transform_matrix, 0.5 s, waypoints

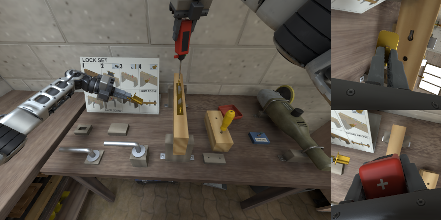R 633 -38 1221, 34 15 -93, 41 -91 0, 42. L 575 191 986, 14 -86 -48, -6 -50 87, 7. Base. Head 2 44. Camera 122 3 1342, 72 2 -69, 3 -100 0
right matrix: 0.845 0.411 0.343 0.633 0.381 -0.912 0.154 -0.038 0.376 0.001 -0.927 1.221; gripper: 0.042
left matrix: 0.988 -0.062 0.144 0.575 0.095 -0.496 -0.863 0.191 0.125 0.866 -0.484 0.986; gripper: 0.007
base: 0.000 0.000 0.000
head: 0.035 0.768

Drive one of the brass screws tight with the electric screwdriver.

right matrix: 0.845 0.411 0.344 0.632 0.381 -0.912 0.154 -0.037 0.376 0.001 -0.926 1.214; gripper: 0.032
left matrix: 0.988 -0.062 0.144 0.575 0.095 -0.495 -0.864 0.191 0.125 0.867 -0.483 0.986; gripper: 0.000
